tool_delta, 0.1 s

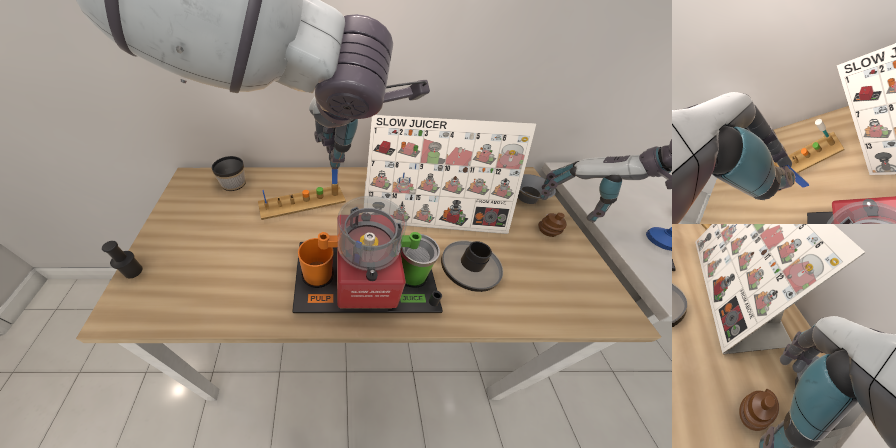R 626 536 557, -2 100 0, -64 -1 77, 95, tips 21 0 153, 34 115 155, 9 116 155. L -5 342 490, -3 100 8, 34 8 -94, 0, tips 21 -49 153, 25 -68 155, 9 -56 78. Base. Head 0 48. Camera 642, 0 74 67, 100 0 0

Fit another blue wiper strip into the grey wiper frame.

R500500500500500500501t500500500i500500500m500500500 L512524487501497481500t501492498i501508497m500500500 B500500500 E500500
